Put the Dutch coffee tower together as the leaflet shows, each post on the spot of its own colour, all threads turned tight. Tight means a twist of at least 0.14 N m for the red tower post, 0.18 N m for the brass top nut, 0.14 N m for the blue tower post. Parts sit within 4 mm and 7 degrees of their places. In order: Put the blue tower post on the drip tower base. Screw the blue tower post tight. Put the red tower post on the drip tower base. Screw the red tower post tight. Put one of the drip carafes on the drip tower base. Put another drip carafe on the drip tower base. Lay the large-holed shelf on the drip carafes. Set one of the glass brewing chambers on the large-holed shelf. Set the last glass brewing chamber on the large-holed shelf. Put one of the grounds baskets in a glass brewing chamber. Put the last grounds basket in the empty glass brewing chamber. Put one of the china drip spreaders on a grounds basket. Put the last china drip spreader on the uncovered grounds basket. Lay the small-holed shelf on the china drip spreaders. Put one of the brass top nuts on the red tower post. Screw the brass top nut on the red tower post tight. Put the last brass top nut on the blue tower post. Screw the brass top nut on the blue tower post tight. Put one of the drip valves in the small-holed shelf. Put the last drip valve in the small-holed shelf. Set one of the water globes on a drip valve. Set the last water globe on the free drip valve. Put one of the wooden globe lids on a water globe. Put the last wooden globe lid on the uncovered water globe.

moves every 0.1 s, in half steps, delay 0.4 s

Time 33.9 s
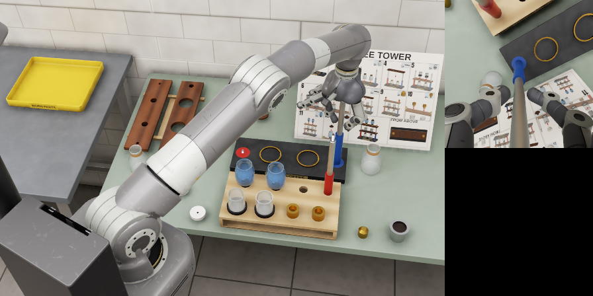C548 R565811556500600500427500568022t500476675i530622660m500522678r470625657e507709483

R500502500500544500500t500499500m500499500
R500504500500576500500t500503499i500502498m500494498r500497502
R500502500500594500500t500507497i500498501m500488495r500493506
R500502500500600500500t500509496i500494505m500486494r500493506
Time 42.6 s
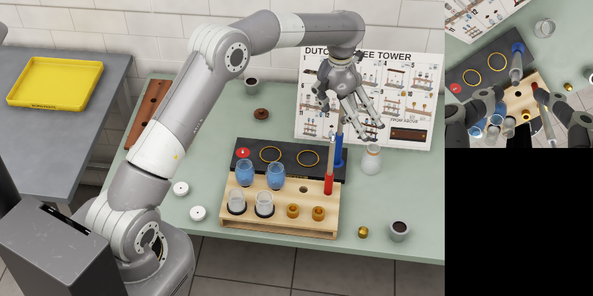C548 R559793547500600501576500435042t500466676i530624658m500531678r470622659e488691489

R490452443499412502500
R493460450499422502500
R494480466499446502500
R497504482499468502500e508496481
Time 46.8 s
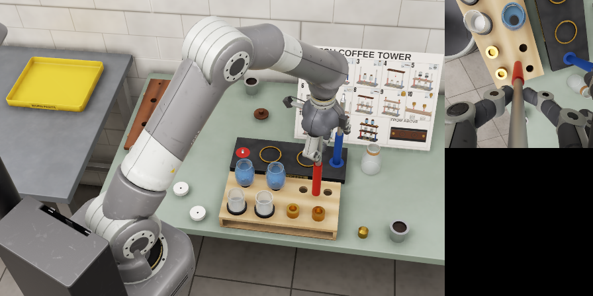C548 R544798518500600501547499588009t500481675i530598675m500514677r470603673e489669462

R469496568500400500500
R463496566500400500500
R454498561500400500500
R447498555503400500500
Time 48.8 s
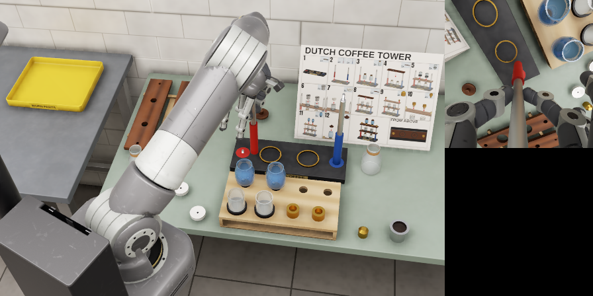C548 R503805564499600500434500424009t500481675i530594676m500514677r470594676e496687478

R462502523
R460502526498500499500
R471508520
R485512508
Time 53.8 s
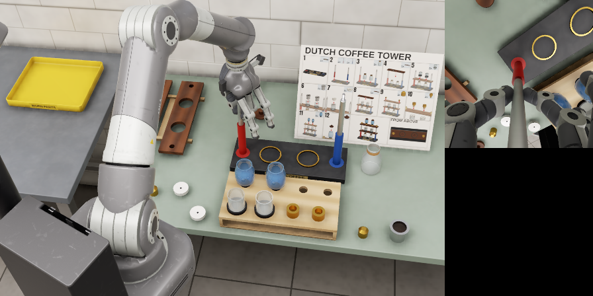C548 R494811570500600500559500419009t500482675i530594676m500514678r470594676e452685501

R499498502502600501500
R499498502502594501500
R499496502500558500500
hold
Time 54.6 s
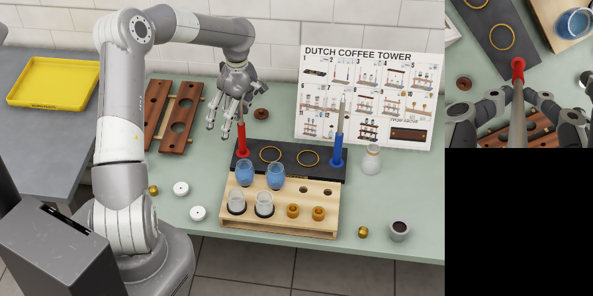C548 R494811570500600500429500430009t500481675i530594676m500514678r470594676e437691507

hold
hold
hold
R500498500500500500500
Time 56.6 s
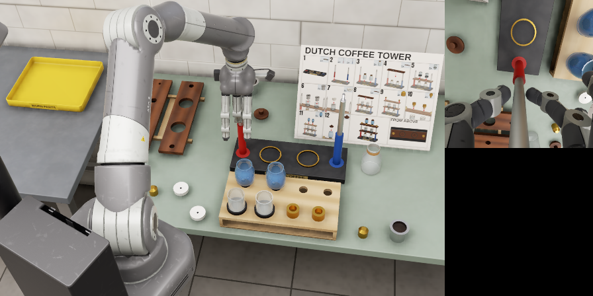C548 R493811570500600500499500400021t500476675i530597675m500521678r470597674e444688504

R501500498499398502500i500508493r500508494
R501500498499398502500i500504496r500507495
R500500500500396500500i500503497r500505496
R500500500500396500500
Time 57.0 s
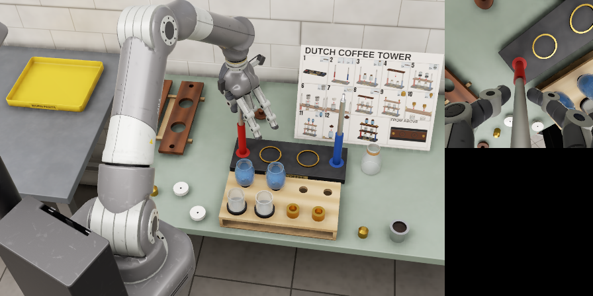C548 R493811571500600500571500429023t500476675i530618662m500522678r470616664e452685501

R500500500500398500500
R501500498500398500500i500505496r500503497
R501500498500398500500
R500500500499396502500
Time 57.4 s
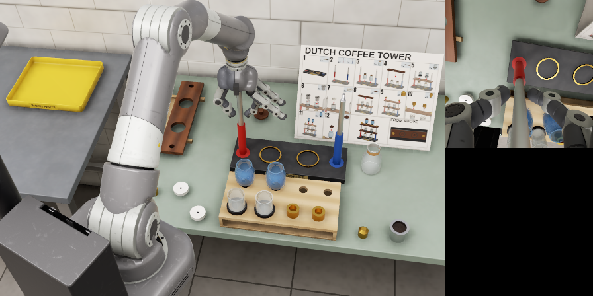C548 R493811570500600500600500502024t500475675i530620661m500522678r470624658e459684498

R500500500499396502500i500501499e541504485
R500500500500398500500
R501500498500398500500
R500500500500398500500
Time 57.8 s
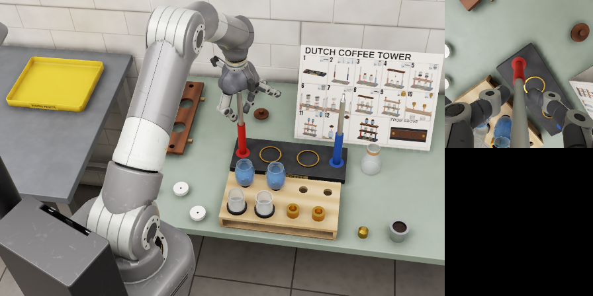C548 R493811570501600500569500573024t500475675i530624657m500522678r470622660e467683495

R500500500499396502500
R501500498499396502500
R501500498500398500500
R500500500500398500500
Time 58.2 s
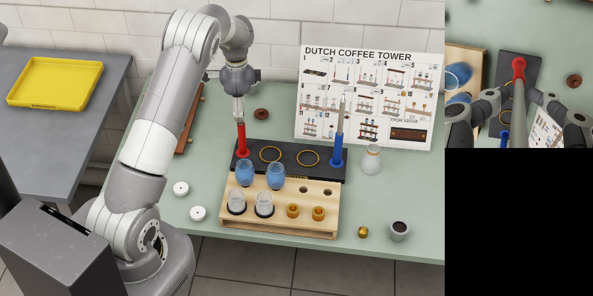C548 R493811570500600500496500600024t500475675i530625657m500522678r470622659e474684492

R500500500500398500500
R500502500500398500500
R500502500500396500500
R500500500500396500500
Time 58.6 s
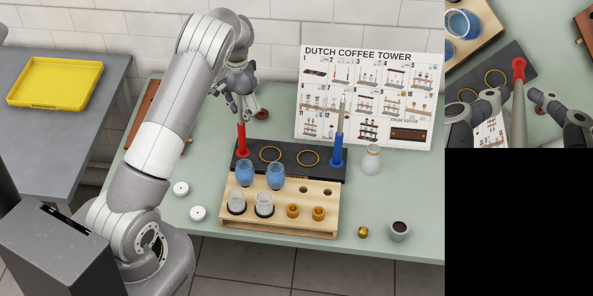C548 R493811570500600500425500567024t500475675i530625657m500522678r470622659e481686490

R500500500500396500500
R500500500499396502500
R500500500499400502500
R500500500500406500500
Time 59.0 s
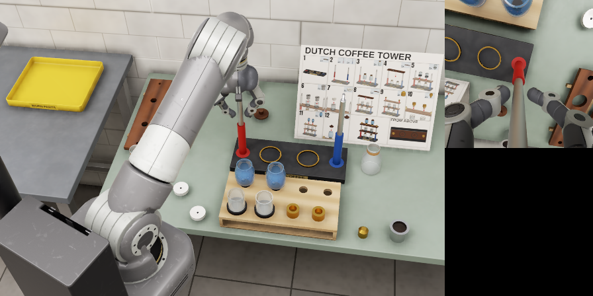C548 R493811570500600500400500493024t500475675i530625657m500522678r470622659e487688488

R500500500500440500500
R500500500500480500500
hold
hold
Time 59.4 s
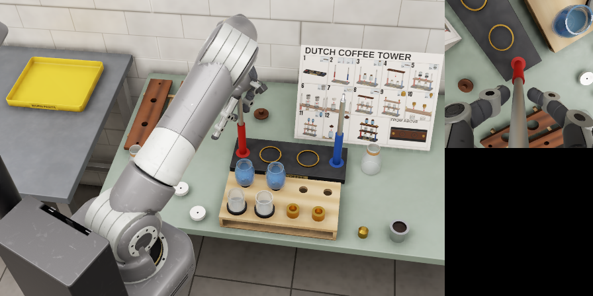C548 R493811570500600500434500425024t500475675i530625657m500522678r470622659e492691486

Rt500502500m500498500r500502498
R500500500500502500500t500504500m500496500
R500500500500504500500
R500500500500506500500t500504500m500496500r500503497
R500500500500512500500t500504500m500496500
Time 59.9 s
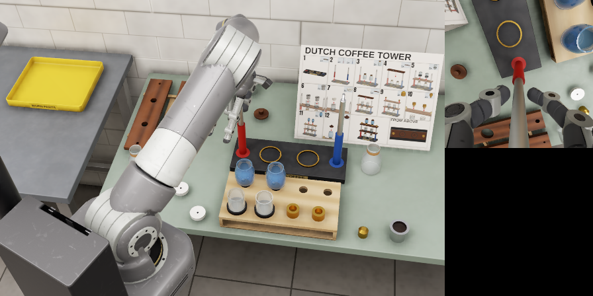C548 R494811570500600500449500414024t500475675i530625657m500522678r470622659e493692485

R500500500500524500500t500504500m500496500
R500500500500554500500t500504500m500499500e494496501
R500500500500584500500t500501500i500499501m500497499
R500500500500600500500t500504498i500496504m500491496r500501499
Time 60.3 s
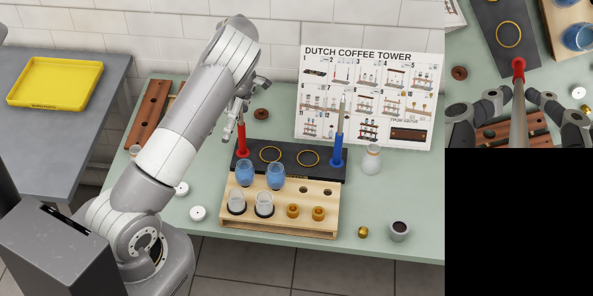C548 R494811570500600500445500416015t500479675i530625657m500518678r470621660e493691485

R500500500500604500500t500508496i500493506m500486494r500496503
R500500500500604500500i500492507r500493506
R501500498500604500500t500509497i500490508m500487495r500493506
R500498500500604500500i500492506r500495504
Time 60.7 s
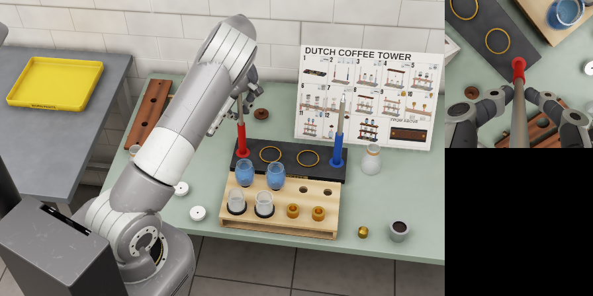C548 R494811570500600500412500452013t500481676i530625657m500517678r470621661e491690486

R498498499500604500500r500495503
R500500500500604500500i500495503
R498500499500604500500
R498498499498604499500r500495503
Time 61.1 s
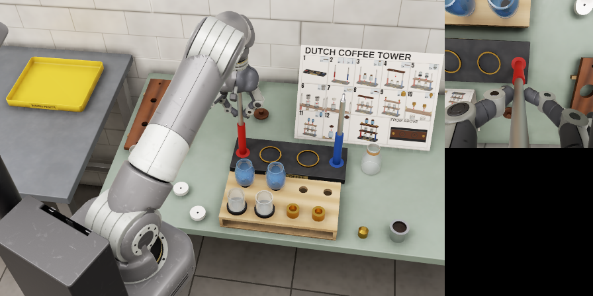C548 R494811570500600500405500530011t500482675i530614666m500516677r470613667e486688488

R500500500498604499500i500495503r500493504
R500500500500604500500i500494503
R498498499500604500500
R498500499500604500500i500496502r500496502e475496508
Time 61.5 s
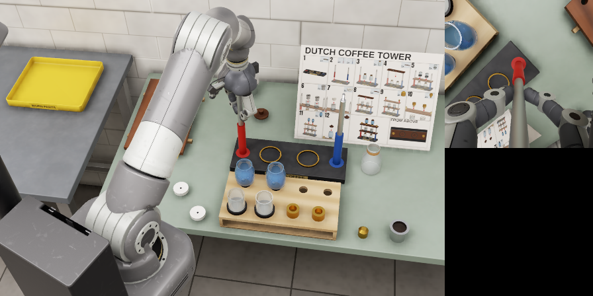C548 R494811570500600500455500589011t500482675i530608670m500516677r470608670e480685490

R499500502500604500500i500495502
R500498500500604500500
R499498502500602500500i500495502r500497501
R499500502500604500500i500496502
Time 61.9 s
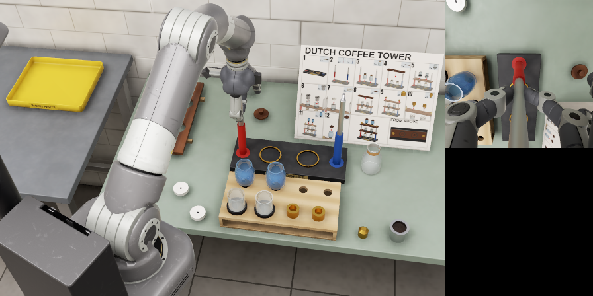C548 R494811570500600500533500594011t500482675i530602673m500516677r470602673e473684493

R499500502500604500500
R499498502498604499500r500497501
R499498502498604499500
R499500502500604500500
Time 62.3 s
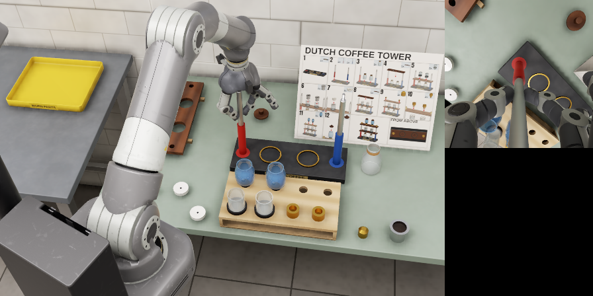C548 R494811570500600500591500542011t500482675i530597675m500516677r470598675e466683495

R500498500500604500500
R500498500500604500500
R499500502501604498500
R500498500500604500500
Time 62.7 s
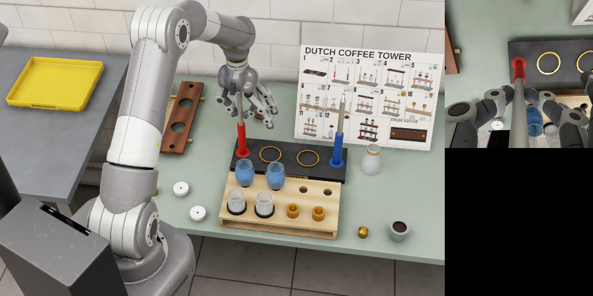C548 R494811570500600500593500463011t500482675i530595676m500516677r470595676e458684499

R500498500500602500500
R499500502500604500500e466512513
R500498500498604499500
R500498500498604499500
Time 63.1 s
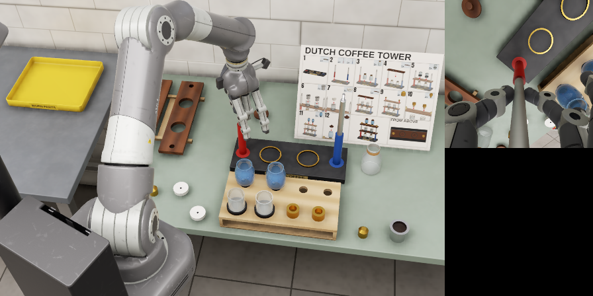C548 R494811570500600500538500407011t500482675i530595677m500516677r470595676e450685502

R500500500500598500500
R500498500500562500500
R500498500500522500500
hold
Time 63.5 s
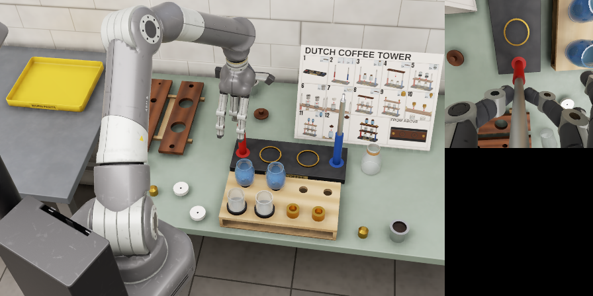C548 R494811570500600500460500408011t500482676i530595677m500516677r470595676e443689505

hold
hold
hold
hold
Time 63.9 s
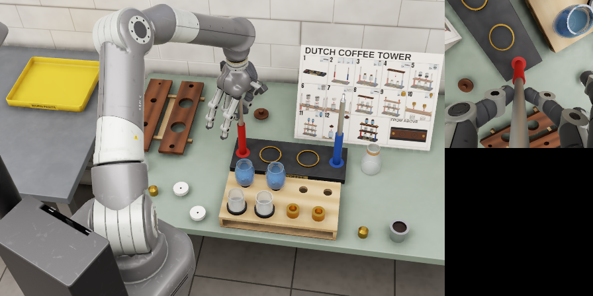C548 R494811570500600500428500431011t500482676i530595677m500516677r470595676e437692507

hold
Rt500505498m500493498
R500496500500496500500t500501500m500499500
R500496500500482500500t500499500m500501500
R498498499500466500500t500497500m500502500
R498500499500436500500t500496499m500503499
R501500498500410500500t500496500m500503500
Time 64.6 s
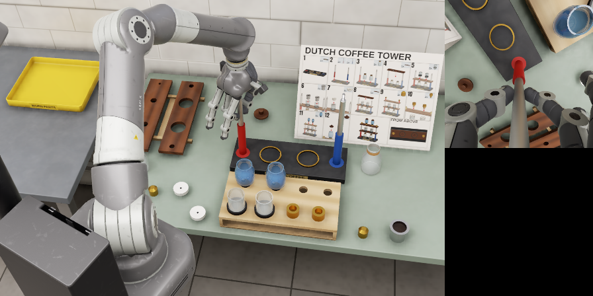C548 R494811570500600500429500430011t500482676i530595677m500517678r470595676e437691507

R503500500500398500500i500502499r500502499
R501500498500396500500t500497500i500516492m500502500r500515492
R500500500500396500500t500498500i500522487m500502500r500517491e544482482
R500498500500396500500i500522486r500517490
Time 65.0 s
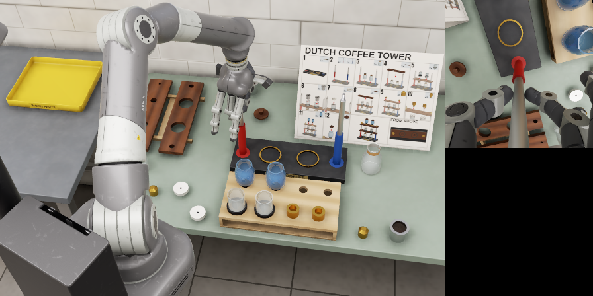C548 R493811570500600500460500408017t500479676i530595677m500519678r470595676e440690506

R500498500502398501500i500515488r500515489
R500500500502398501500i500510492r500513490
R498500499500398500500i500506495r500510492
R500500500500396500500i500504497r500506495
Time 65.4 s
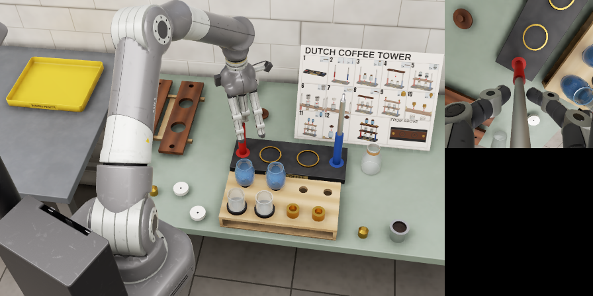C548 R493811570500600500538499408022t500476676i530611668m500522678r470608669e449686502

R500500500499396502500
R501500498499398502500r500502499
R501500498500398500500
R500498500500398500500
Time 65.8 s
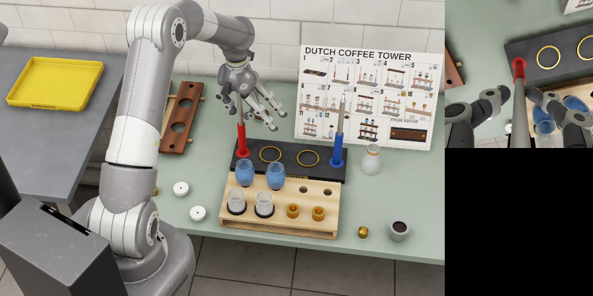C548 R493811570500600500593500463023t500476676i530624658m500522678r470622659e457684499

R500498500500398500500
R500500500500396500500
R501502498500396500500
R500500500499398502500
